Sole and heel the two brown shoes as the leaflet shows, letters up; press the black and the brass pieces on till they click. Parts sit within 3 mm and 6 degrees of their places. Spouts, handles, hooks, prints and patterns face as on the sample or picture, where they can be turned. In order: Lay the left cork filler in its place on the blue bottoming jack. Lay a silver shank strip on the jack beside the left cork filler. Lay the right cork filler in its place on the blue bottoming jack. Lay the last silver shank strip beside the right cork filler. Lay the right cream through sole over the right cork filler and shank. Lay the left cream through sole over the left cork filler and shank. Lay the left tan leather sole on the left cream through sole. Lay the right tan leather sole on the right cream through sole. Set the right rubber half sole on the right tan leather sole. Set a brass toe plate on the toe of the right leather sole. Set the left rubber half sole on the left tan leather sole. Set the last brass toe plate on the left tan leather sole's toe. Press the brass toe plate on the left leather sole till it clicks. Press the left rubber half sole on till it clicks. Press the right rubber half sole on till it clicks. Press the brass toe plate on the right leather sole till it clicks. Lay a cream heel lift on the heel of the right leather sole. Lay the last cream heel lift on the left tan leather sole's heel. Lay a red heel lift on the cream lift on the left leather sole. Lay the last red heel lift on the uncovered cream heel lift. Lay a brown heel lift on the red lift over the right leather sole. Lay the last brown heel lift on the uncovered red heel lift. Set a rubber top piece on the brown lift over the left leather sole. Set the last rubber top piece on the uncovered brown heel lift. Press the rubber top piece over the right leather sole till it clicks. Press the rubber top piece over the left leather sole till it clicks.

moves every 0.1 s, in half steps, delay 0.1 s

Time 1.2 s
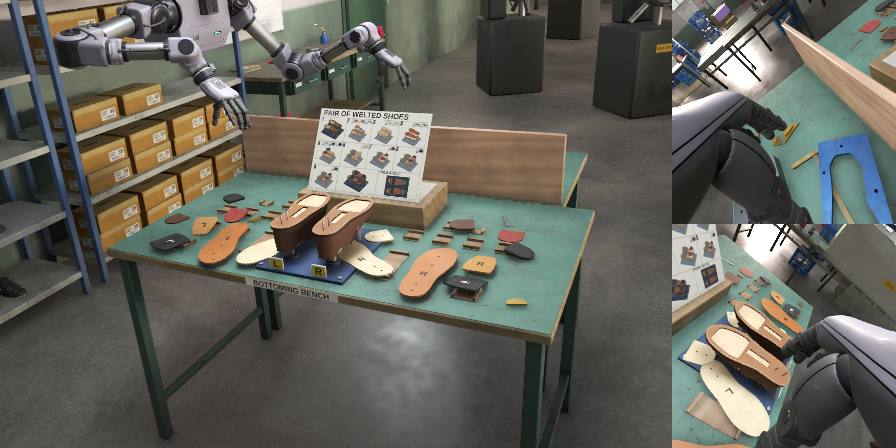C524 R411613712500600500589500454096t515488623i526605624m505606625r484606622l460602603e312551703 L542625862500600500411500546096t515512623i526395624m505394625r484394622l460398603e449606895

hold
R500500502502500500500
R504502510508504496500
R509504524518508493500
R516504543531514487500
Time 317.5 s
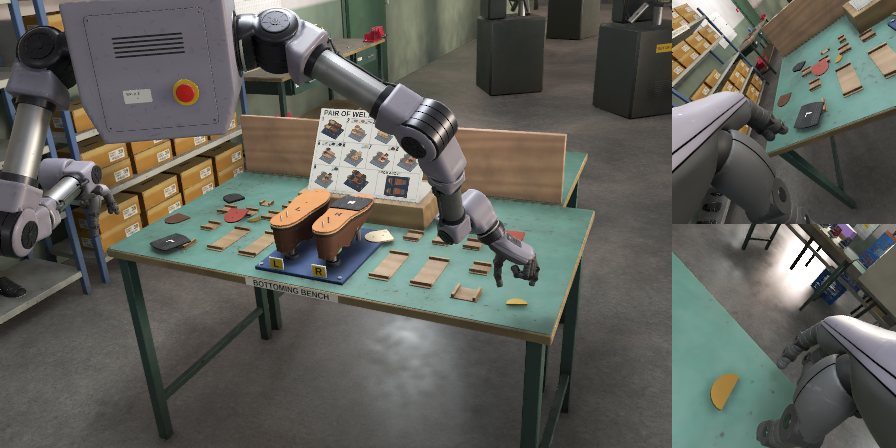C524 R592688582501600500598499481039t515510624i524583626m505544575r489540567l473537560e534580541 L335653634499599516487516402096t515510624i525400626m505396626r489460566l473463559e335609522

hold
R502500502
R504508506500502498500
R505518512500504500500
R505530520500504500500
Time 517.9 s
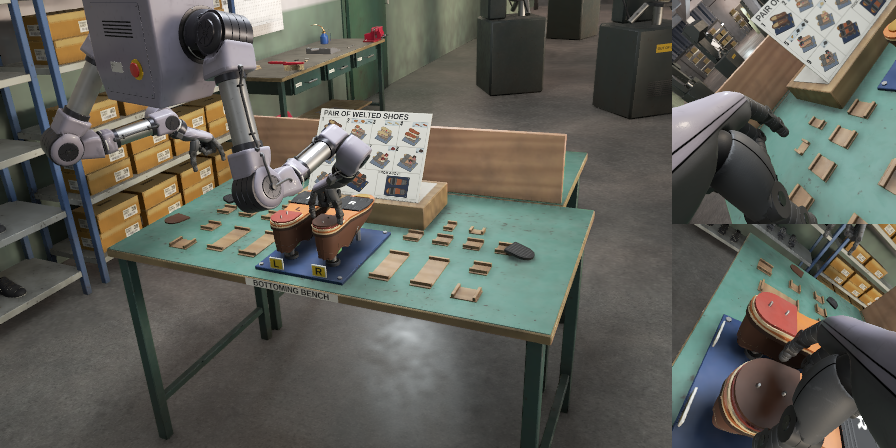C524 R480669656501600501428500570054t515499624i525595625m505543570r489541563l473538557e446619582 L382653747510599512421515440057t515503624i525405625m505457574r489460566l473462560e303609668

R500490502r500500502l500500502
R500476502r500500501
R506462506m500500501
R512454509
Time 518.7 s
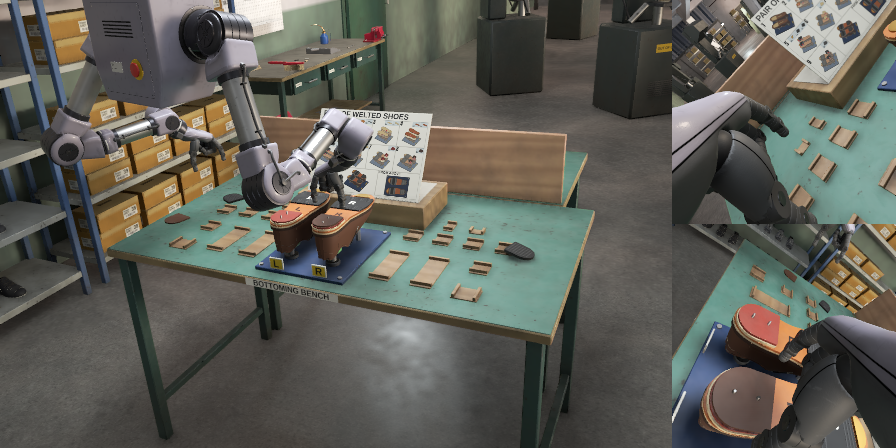C524 R482658658501600501428500570055t515499624i525594625m505543574r489540566l473538559e452618581 L383653747510599512421515440057t515503624i525405625m505457574r489460566l473462560e303609668

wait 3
Lt500501500i500499500
Lt500504500i500496500
Lt500507500i501492500
Lt500508499i501492499
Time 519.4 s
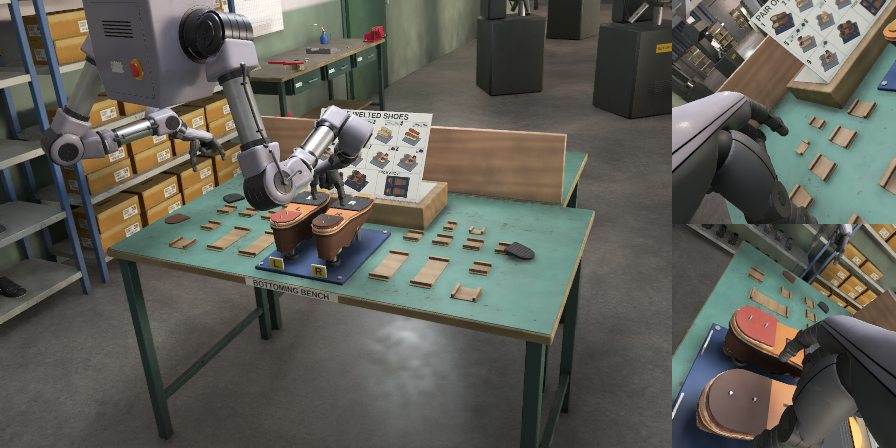C524 R482657658501600501428500570055t515499624i525594625m505543574r489540566l473538559e452618581 L382653747510599512421515440062t515506624i525402625m505457574r489460566l473462560e303609668

hold
hold
hold
hold
R502498498502508500500 L488512507498510502500t500499500i499505501
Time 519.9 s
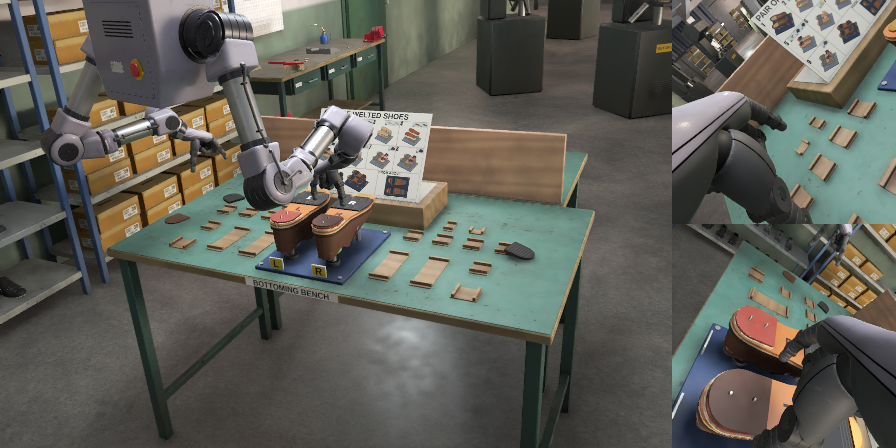C524 R482657658501600501428500570055t515499624i525594625m505543574r489540566l473538559e452618581 L382653747510599512421515440071t515512623i526395624m505457574r489460566l473462560e303609668

R504498496502518500500 L477526517498522502500t500495501i499509501
R504498494504530502500 L461540526498536502500t500492501i499511501
R508496490504540502500 L453550532496544504500t500490501i499511500
R511496488504544502500 L444558538496550506500t500489501i499510495
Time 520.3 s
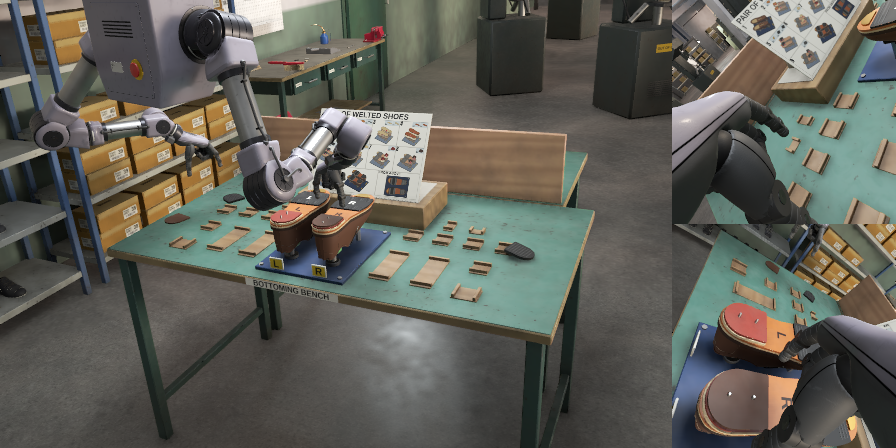C524 R483656657500600503441498581055t515499624i525594625m505543574r489540566l473538559e453615575 L376659751510599508411513457060t515506624i525406626m505457574r489460566l473462560e291602683

R513496489506548502500 L442562542498554506500t500490496i499511490
R511494488508550500500 L438564543498554506500t500489491i499509489
R511494486506554500500 L438566543498556508500t500489486i500504493
R511494488506554500500 L438564543498558508500t500496493i500502495
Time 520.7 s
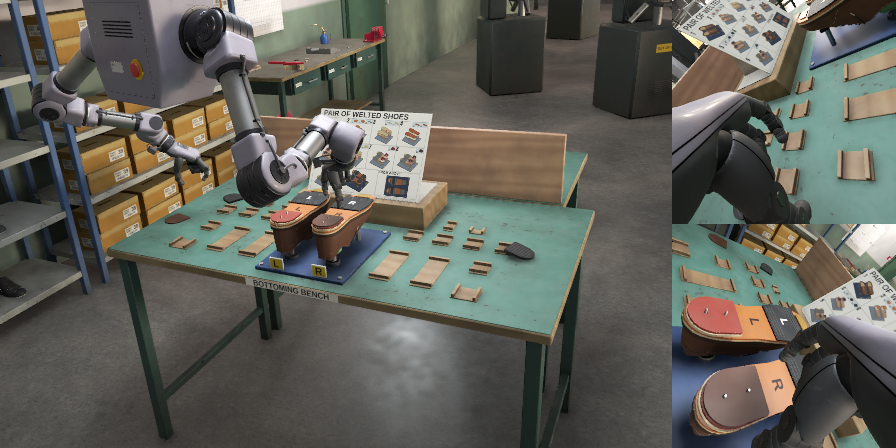C524 R485655655500600507474494596055t515499624i525594625m505543574r489540566l473538559e453607562 L363673760507600503400507495038t515491619i524420615m505457574r489460566l473462560e283588709

R513494487506556498500 L438566545498562508500t500497494i500501497
R513496487506558498500 L440566543498562506500t500498501i500504498
R511496486508558498500 L446560536500556506500t500499498i500500499
R509494488506554496500 L457550528500546506500t500499498
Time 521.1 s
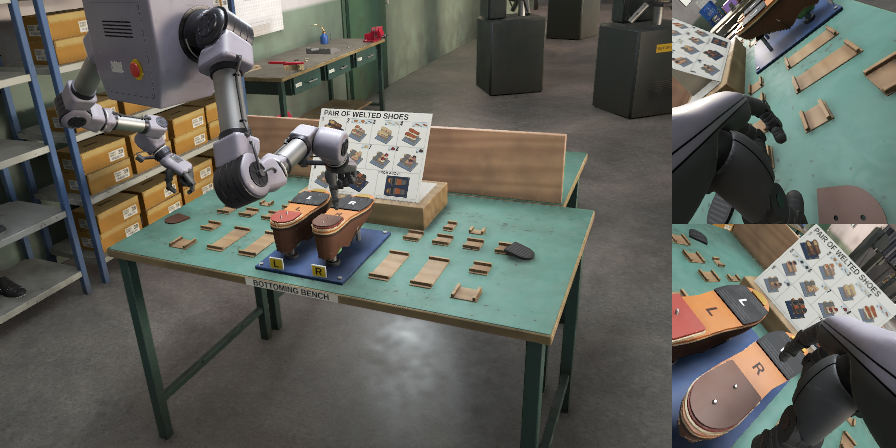C524 R488654653504599510515489598055t515499624i525594625m505543574r489540566l473538559e442605556 L350687769503600500407503537032t515487612i524422612m505457574r489460566l473462560e294596719

R509496488504548496500 L465542520500536506500
R508498492504540496500 L479526513500522504500
R506498494502530498500 L494512502500510504500
R502500496500518498500
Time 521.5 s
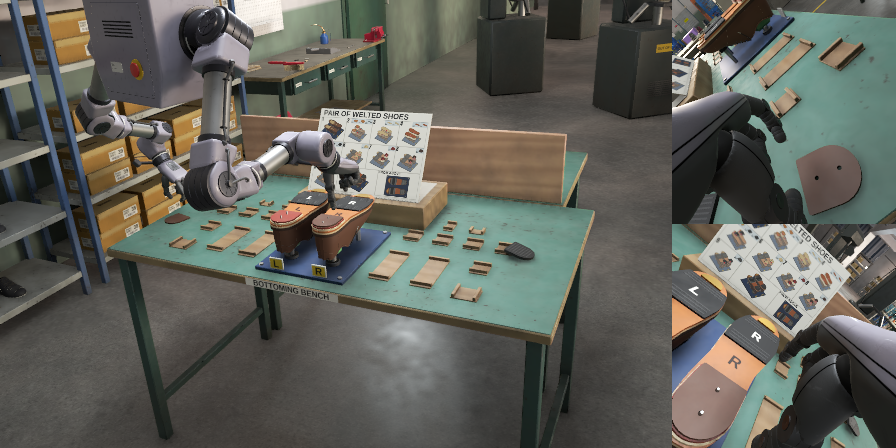C524 R490653650510599512546485587055t515499624i525594625m505543574r489540566l473538559e425608560 L343694774501600500418501557032t515486610i524421611m505457574r489460566l473462560e307604724

R502500498500508498500
hold
hold
hold
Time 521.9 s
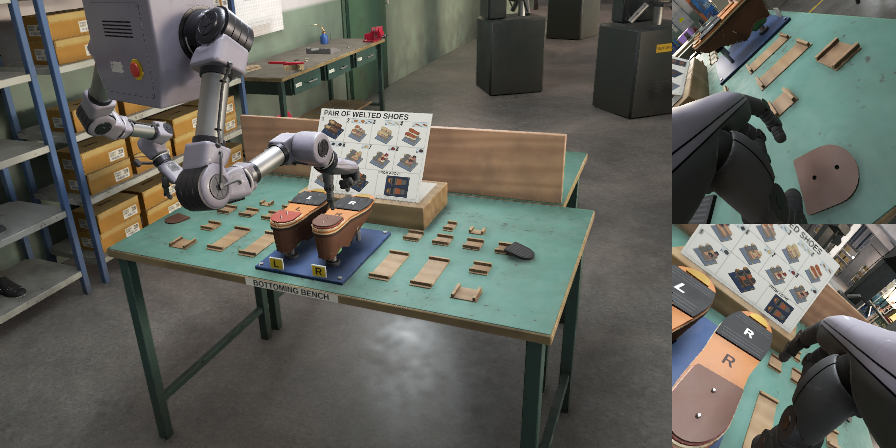C524 R491653650511599512551484584055t515499624i525594625m505543574r489540566l473538559e420609563 L343694773500600500418500558032t515486610i524421611m505457574r489460566l473462560e308604724

hold
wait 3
L498510496t500502503i500497504
L496520492t500505507i500495508
L494526490
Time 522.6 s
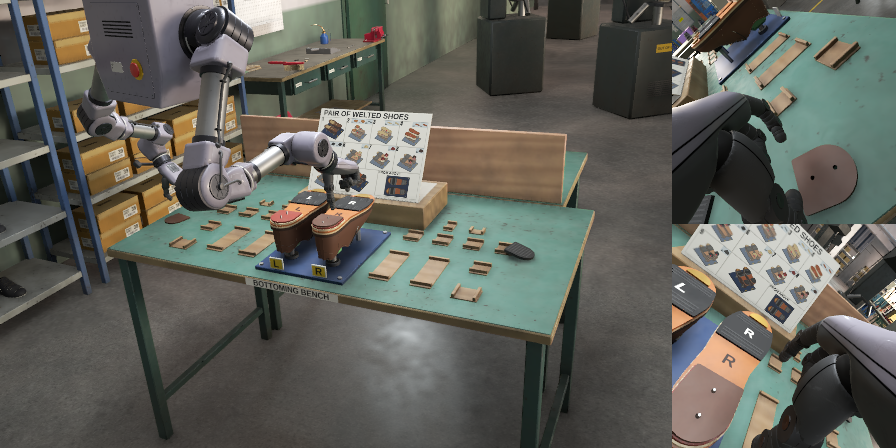C524 R491653650511599512551484584055t515499624i525594625m505543574r489540566l473538559e420610563 L343696773500600500418500558034t515487612i524419614m505457574r489460566l473462560e308605724

L494522492
L496514496t500502502
L500504498t500501501
L500500500
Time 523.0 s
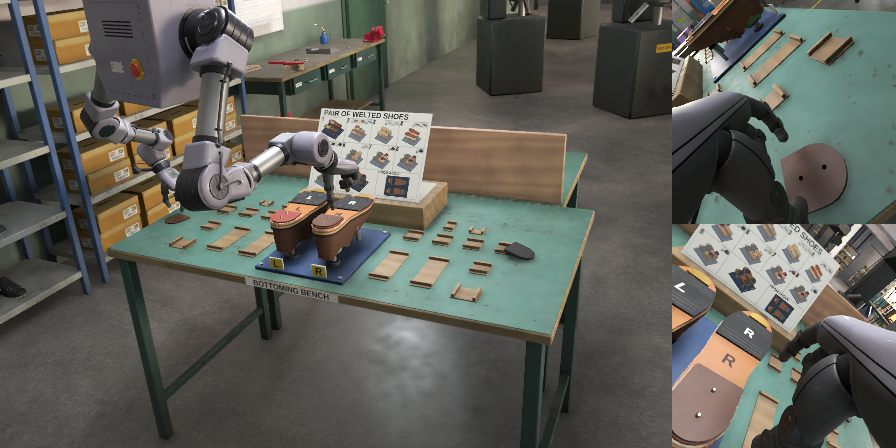C524 R491653650511599512551484584055t515499624i525594625m505543574r489540566l473538559e420610563 L342700771500600500418500558040t515491617i524416619m505457574r489460566l473462560e311606723

hold
hold
hold
L498510496
L494522494
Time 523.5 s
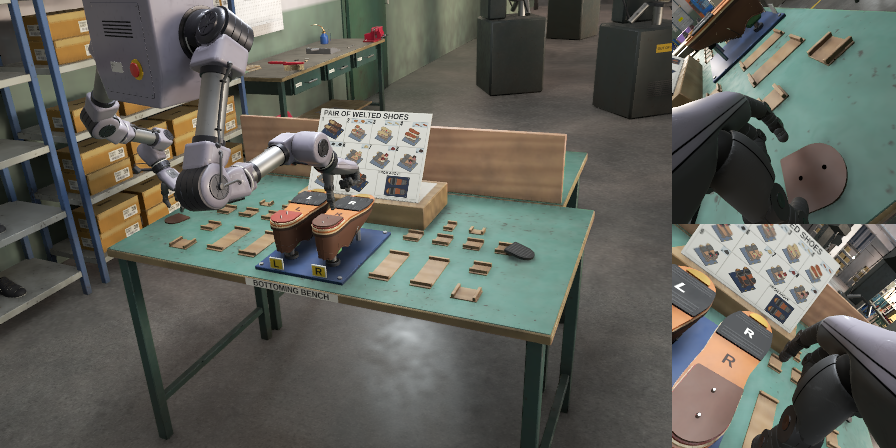C524 R491653650511599512551484584055t515499624i525594625m505543574r489540566l473538559e420610563 L342700771500600500418500558041t515492618i524416619m505457574r489460566l473462560e311606723

L496530496
L498532498
L502530500
L500524500
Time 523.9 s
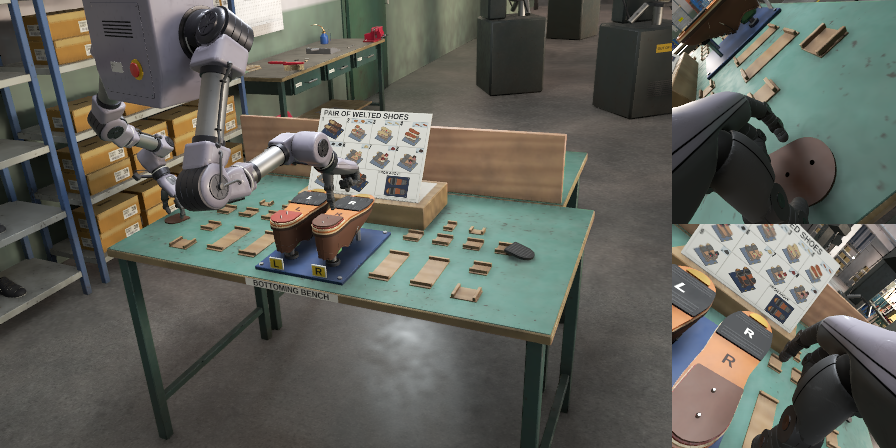C524 R491653650511599512551484584055t515499624i525594625m505543574r489540566l473538559e420610563 L341706770500600500418500558041t515492618i524416619m505457574r489460566l473462560e316609724

L500514500
hold
Lt500497495i500504495
Lt500495493i500506493
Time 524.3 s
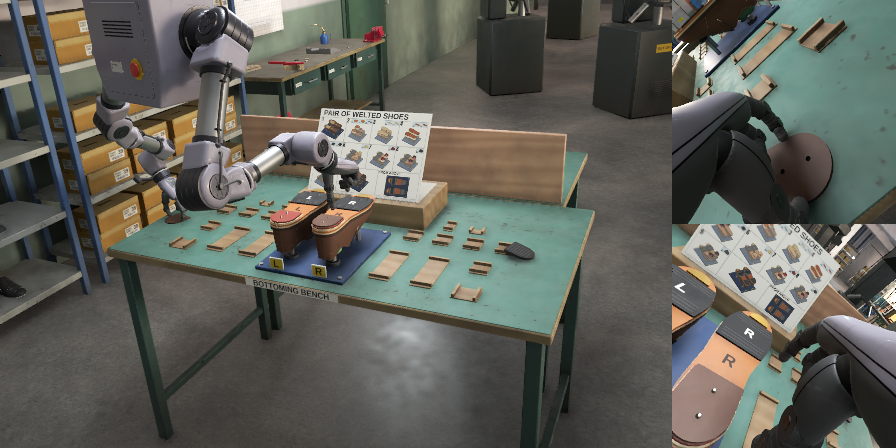C524 R491653650511599512551484584055t515499624i525594625m505543574r489540566l473538559e420609563 L341708771500600500418500558041t515491617i524415619m505457574r489460566l473462560e319610726

Lt500495493
Lt500498501i500504501
Lt500495503i499510502m500500499r500500499l500500499
Lt501492502i499514501m500500497r500500497l500500497
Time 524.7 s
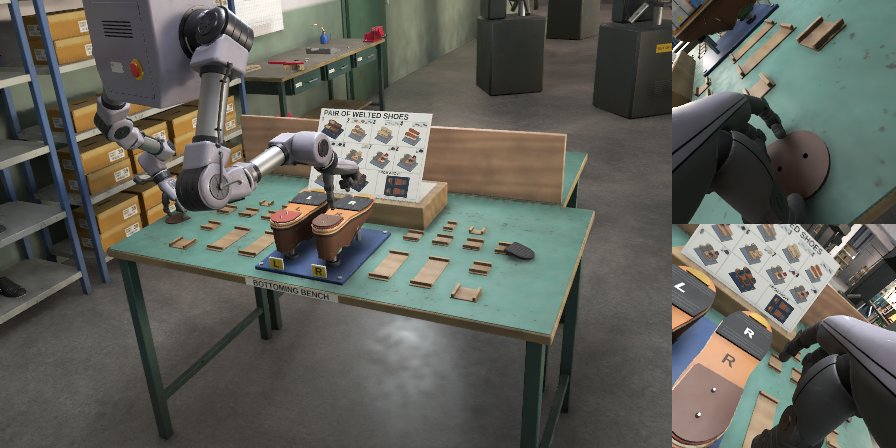C524 R491653650511599512551484584055t515499624i525594625m505543574r489540566l473538559e420610563 L342709770500600500418500558039t515490613i524415614m505457574r489460566l473462560e320610726

Lt501489500i499513499
Lm500500497r500500497
Lm500500497r500500497l500500498
L498500498m500500497l500500498
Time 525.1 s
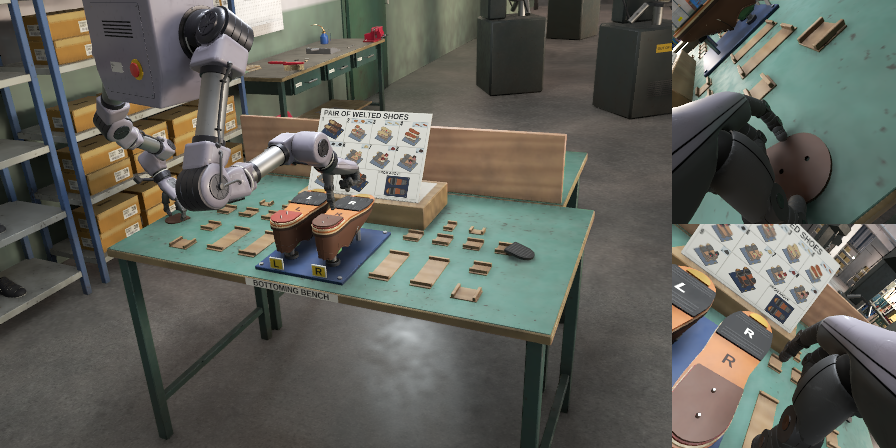C524 R491653650511599512551484584055t515499624i525594625m505543574r489540566l473538559e420610563 L342708770500600500418500558039t515490615i524416616m505456570r489460562l473462557e319610726

L498496498m500500497r500500497l500500498
L500492500t502488498m500500497r500499497l500500498
L500486500
L500482500m500500497r500499498l500499498
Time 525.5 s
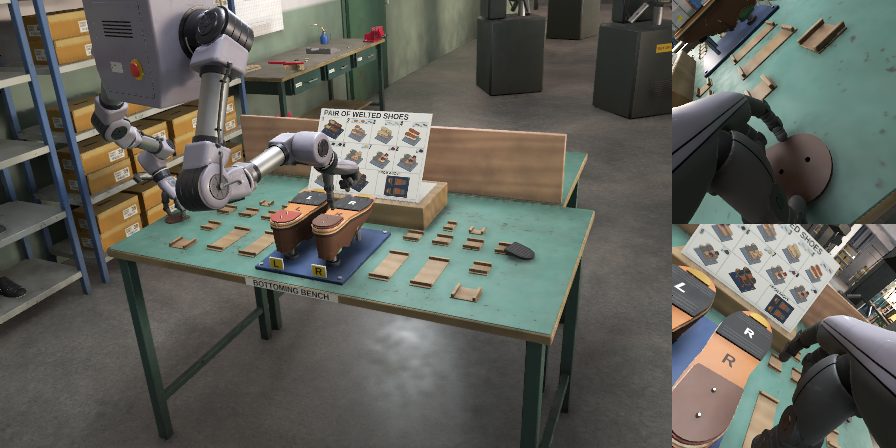C524 R491653650511599512551484584055t515499624i525594625m505543574r489540566l473538559e420610563 L342707770500600500418500558039t515490616i524416616m505456567r489460559l473462554e318609725

L498478500
L500474500m500499498r500499498l500499498
L500472500
L500474500
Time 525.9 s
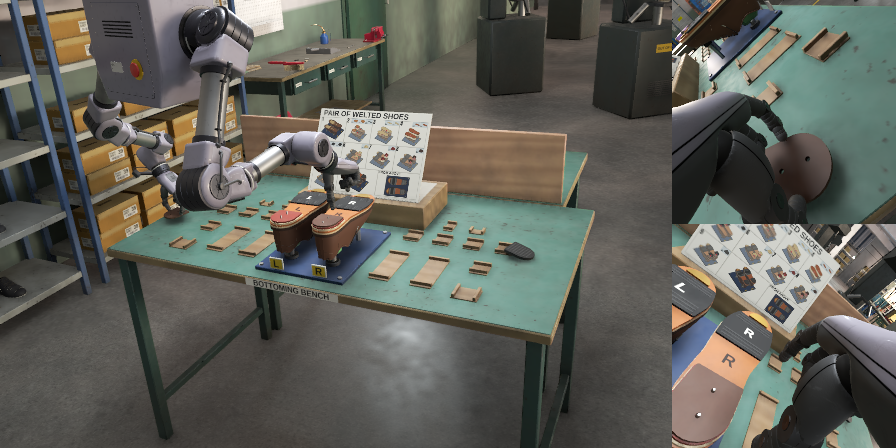C524 R491653650511599512551484584055t515499624i525594625m505543574r489540566l473538559e420610563 L341702770500600500418500558039t515490616i524416616m505456564r488458557l473461552e313608723

L500478500m500499499r500499499l500499499
L500484500
L500490500
hold
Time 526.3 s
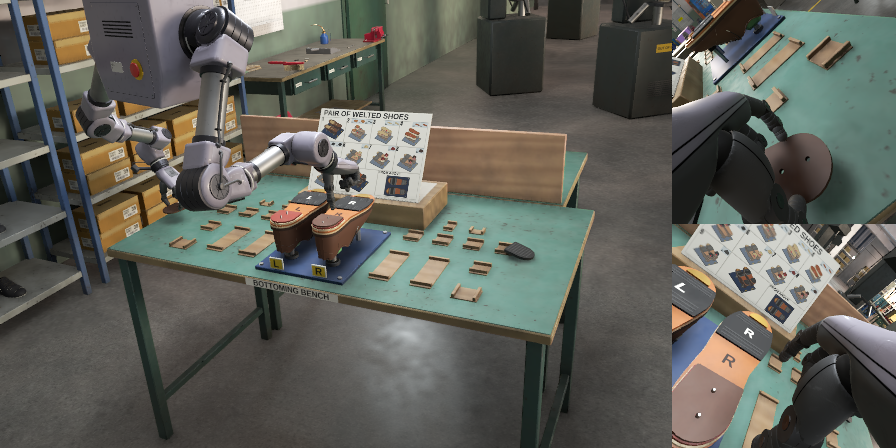C524 R491653650511599512551484584055t515499624i525594625m505543574r489540566l473538559e420610563 L341698770500600500418500558039t515490616i524416616m505455563r488457555l472460551e308605722

hold
hold
L500484500
L504466498500498500500
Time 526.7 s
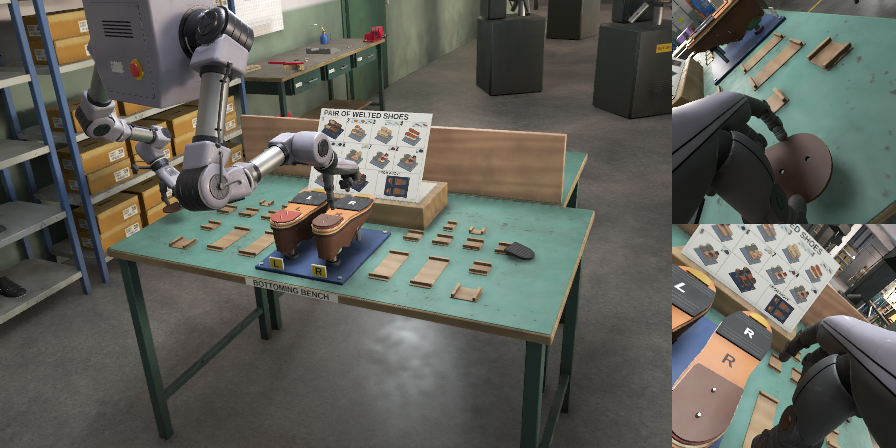C524 R491653650511599512551484584055t515499624i525594625m505543574r489540566l473538559e420610563 L342697770500600500418500558040t515490616i524416616m505455563r488457555l472460551e308605723

L518454491500494500500
L541452480500490500500
L563454469498486500500
L578456461498482500500
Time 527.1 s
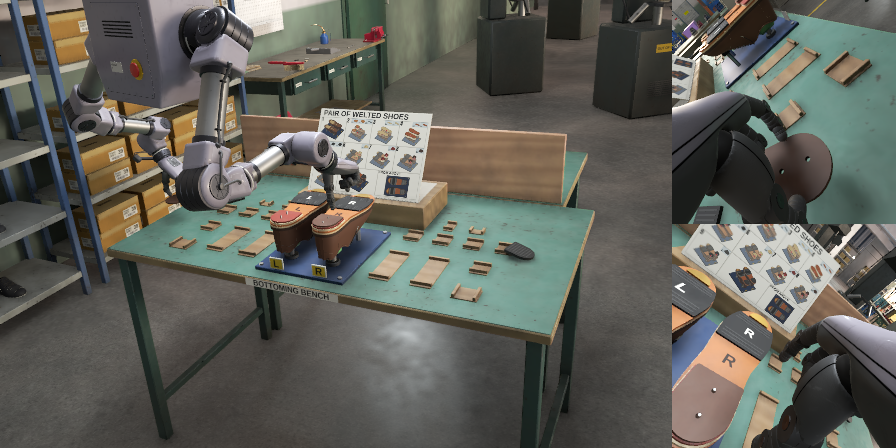C524 R491653650511599512551484584055t515499624i525594625m505543574r489540566l473538559e420610563 L347687767499600500415499553039t515490616i524416616m505455563r488457555l472460551e300600721

L588454458498480500500
L588456456498480500500
L590458456498478500500
L590458458498478500500
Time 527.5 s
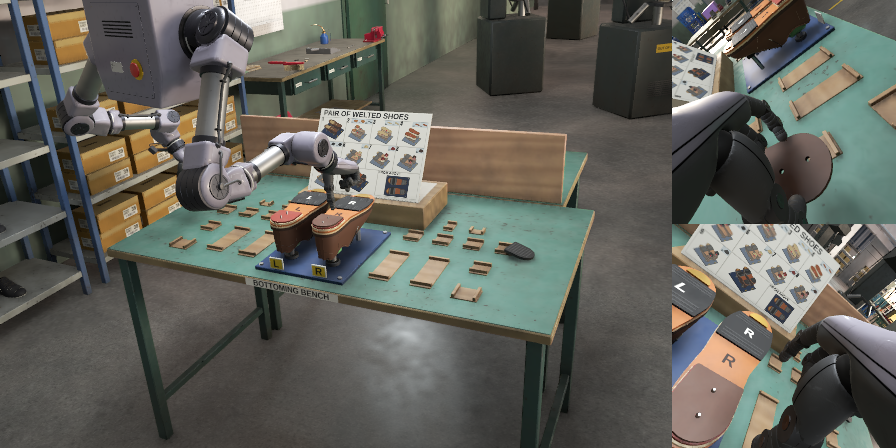C524 R491653650511599512551484584055t515499624i525594625m505543574r489540566l473538559e420610563 L366678758499600499408499540039t515490616i524416616m505455563r488457555l472460551e297601715

L590456458498478500500
L588456458498478500500
L588456458498480500500
L588458460498480502500
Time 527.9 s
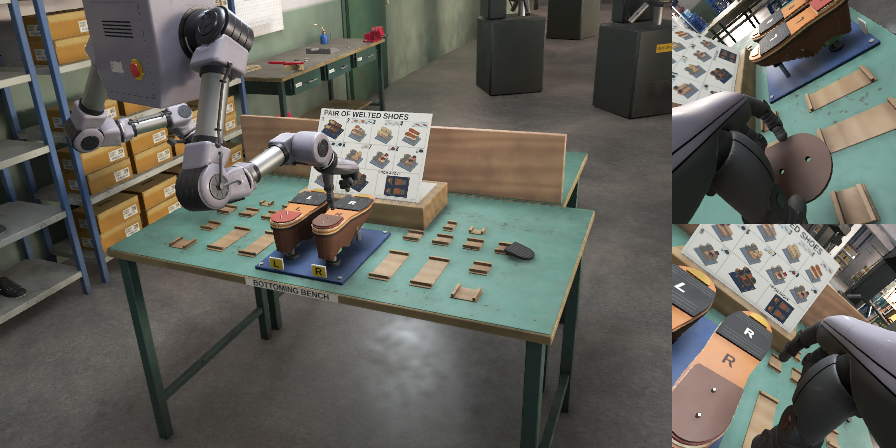C524 R491653650511599511551484584055t515499624i525594625m505543574r489540566l473538559e420610563 L385668749499600497403499524039t515490616i524416616m505455563r488457555l472460551e305611704

L580462463498482502500
L568466467498484500500
L549474476500488500500
L535484484500492502500
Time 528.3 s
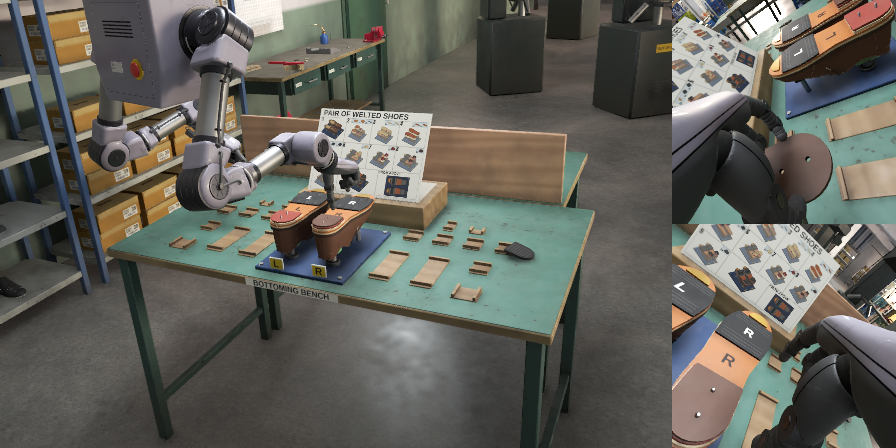C524 R491653650511599511551484584055t515499624i525594625m505543574r489540566l473538559e420610563 L401660741499600496401499512039t515490616i524416616m505455563r488457555l472460551e325622689

L520490491
hold
L498500500500500500500
hold
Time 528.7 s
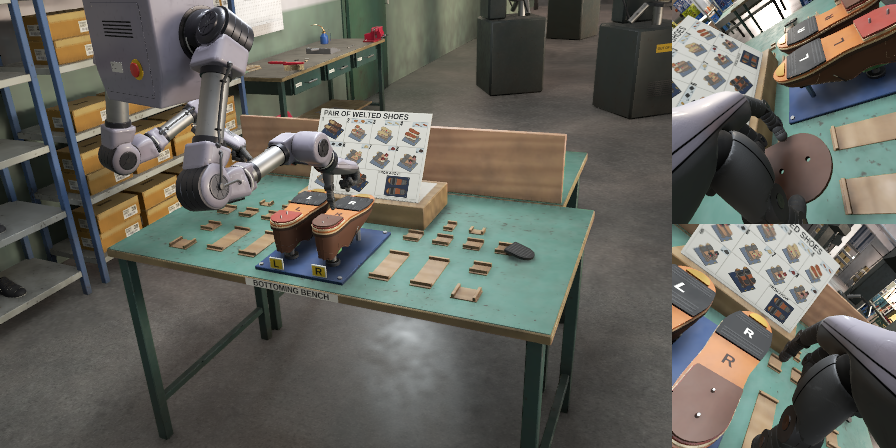C524 R491653650511599512551484584055t515499624i525594625m505543574r489540566l473538559e420610563 L405659740498600496400498509039t515490616i524416616m505455563r488457555l472460551e335624684

B500499500
B498493496
B493483489
B487471482
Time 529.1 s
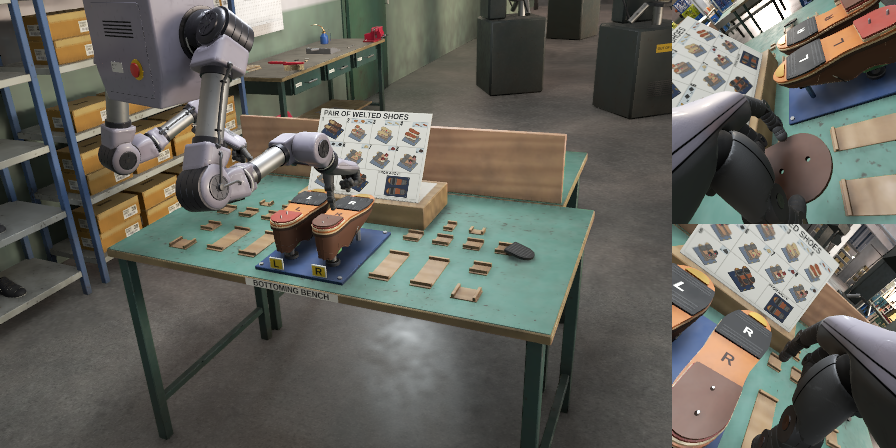C524 R491653648511599512552484584055t515499624i525594625m505543574r489540566l473538559e421610562 L406658739498600496401498510039t515490616i524416616m505455563r488457555l472460551e335624683

B483461475
B479451469
B476446466
B474443464
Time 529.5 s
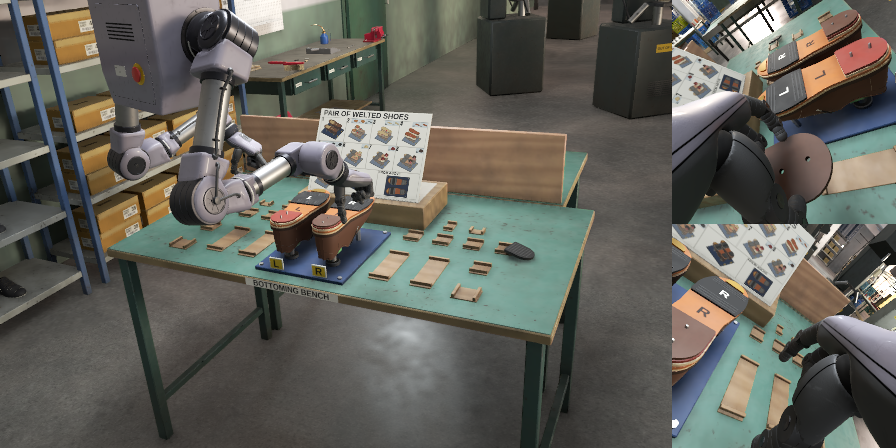C524 R500653621512599511558484580055t515499624i525594625m505543574r489540566l473538559e422610544 L422659718498600496402498518039t515490616i524416616m505455563r488457555l472460551e345624671

B474443463
B474444464
B476449467
B480455471
